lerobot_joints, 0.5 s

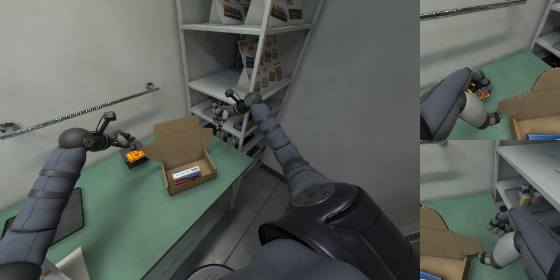R joints 26 47 5 92 60 -78 34, 590 -411 1022, 15 55 -82, 93 -36 -7, 46, tips 15 16 124, 21 77 126, 4 77 125, -12 77 122, -27 80 110. L joints 56 11 -40 80 41 -72 55, 661 -28 1022, -5 -56 -82, -100 0 6, 45, tips 15 -17 124, 21 -77 125, 4 -77 125, -12 -78 122, -27 -79 109. Torso joints 723. Base. Head -34 42. Camera 119 -47 1442, 62 -42 -67, -56 -83 0
{"right_j1.pos": 26.3, "right_j2.pos": 46.9, "right_j3.pos": 4.9, "right_j4.pos": 92.3, "right_j5.pos": 60.4, "right_j6.pos": -77.7, "right_j7.pos": 34.5, "right_grip.pos": 48, "right_thumb_x.pos": 15.0, "right_thumb_y.pos": 16.2, "right_thumb_z.pos": 124.2, "right_index_x.pos": 20.6, "right_index_y.pos": 77.2, "right_index_z.pos": 125.6, "right_middle_x.pos": 3.7, "right_middle_y.pos": 77.1, "right_middle_z.pos": 125.0, "right_ring_x.pos": -12.3, "right_ring_y.pos": 77.4, "right_ring_z.pos": 121.7, "right_little_x.pos": -27.5, "right_little_y.pos": 80.3, "right_little_z.pos": 109.6, "left_j1.pos": 55.5, "left_j2.pos": 10.7, "left_j3.pos": -40.4, "left_j4.pos": 80.5, "left_j5.pos": 41.0, "left_j6.pos": -71.5, "left_j7.pos": 55.1, "left_grip.pos": 47, "left_thumb_x.pos": 15.2, "left_thumb_y.pos": -16.7, "left_thumb_z.pos": 123.9, "left_index_x.pos": 21.1, "left_index_y.pos": -77.0, "left_index_z.pos": 125.1, "left_middle_x.pos": 4.1, "left_middle_y.pos": -77.1, "left_middle_z.pos": 125.1, "left_ring_x.pos": -12.2, "left_ring_y.pos": -77.8, "left_ring_z.pos": 121.9, "left_little_x.pos": -27.4, "left_little_y.pos": -79.3, "left_little_z.pos": 109.2, "t1.pos": 723.3, "forward.pos": 0.0, "left.pos": 0.0, "turn_left.pos": 0.0, "pan.pos": -34.4, "tilt.pos": 41.8}

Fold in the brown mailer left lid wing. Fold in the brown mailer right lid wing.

{"right_j1.pos": 23.9, "right_j2.pos": 43.3, "right_j3.pos": 2.4, "right_j4.pos": 92.6, "right_j5.pos": 56.5, "right_j6.pos": -73.5, "right_j7.pos": 35.3, "right_grip.pos": 32, "right_thumb_x.pos": 15.1, "right_thumb_y.pos": 23.9, "right_thumb_z.pos": 124.6, "right_index_x.pos": 20.5, "right_index_y.pos": 69.6, "right_index_z.pos": 125.6, "right_middle_x.pos": 3.7, "right_middle_y.pos": 69.9, "right_middle_z.pos": 125.4, "right_ring_x.pos": -12.3, "right_ring_y.pos": 70.1, "right_ring_z.pos": 121.8, "right_little_x.pos": -27.5, "right_little_y.pos": 76.3, "right_little_z.pos": 109.6, "left_j1.pos": 52.7, "left_j2.pos": 7.9, "left_j3.pos": -42.6, "left_j4.pos": 77.6, "left_j5.pos": 37.4, "left_j6.pos": -67.1, "left_j7.pos": 55.8, "left_grip.pos": 35, "left_thumb_x.pos": 15.3, "left_thumb_y.pos": -24.4, "left_thumb_z.pos": 123.9, "left_index_x.pos": 21.1, "left_index_y.pos": -70.9, "left_index_z.pos": 125.1, "left_middle_x.pos": 4.1, "left_middle_y.pos": -71.4, "left_middle_z.pos": 125.1, "left_ring_x.pos": -12.2, "left_ring_y.pos": -70.1, "left_ring_z.pos": 122.0, "left_little_x.pos": -27.4, "left_little_y.pos": -72.8, "left_little_z.pos": 109.2, "t1.pos": 723.3, "forward.pos": 0.0, "left.pos": 0.0, "turn_left.pos": 0.0, "pan.pos": -34.3, "tilt.pos": 41.8}
